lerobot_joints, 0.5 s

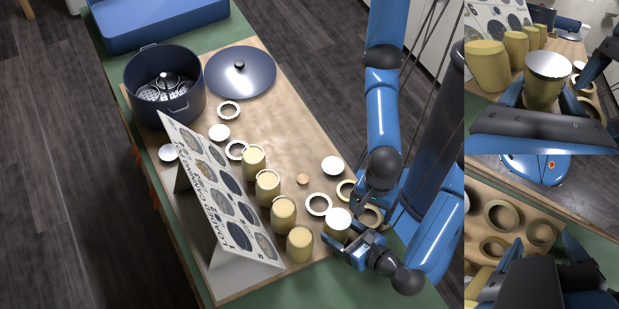R joints -53 20 76 0 -96 -158, 369 164 57, 0 -1 -100, -51 86 -1, 81. L joints 23 10 61 68 -96 67, 470 160 50, 16 -93 -32, -99 -17 0, 67. Torso joints 829. Base. Camera 934 607 1288, -23 -52 -82, -87 49 -6
{"right_j1.pos": -52.9, "right_j2.pos": 19.9, "right_j3.pos": 76.0, "right_j4.pos": -0.3, "right_j5.pos": -96.1, "right_j6.pos": -157.9, "right_grip.pos": 86, "left_j1.pos": 23.4, "left_j2.pos": 9.9, "left_j3.pos": 60.7, "left_j4.pos": 67.9, "left_j5.pos": -96.0, "left_j6.pos": 67.3, "left_grip.pos": 71, "t1.pos": 828.9, "forward.pos": 0.0, "left.pos": 0.0, "turn_left.pos": 0.0}

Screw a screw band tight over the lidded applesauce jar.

{"right_j1.pos": -52.7, "right_j2.pos": 20.0, "right_j3.pos": 70.1, "right_j4.pos": -0.1, "right_j5.pos": -89.9, "right_j6.pos": -158.1, "right_grip.pos": 91, "left_j1.pos": 23.4, "left_j2.pos": 9.9, "left_j3.pos": 60.6, "left_j4.pos": 67.9, "left_j5.pos": -96.0, "left_j6.pos": 67.2, "left_grip.pos": 61, "t1.pos": 828.9, "forward.pos": 0.2, "left.pos": 0.0, "turn_left.pos": 0.0}
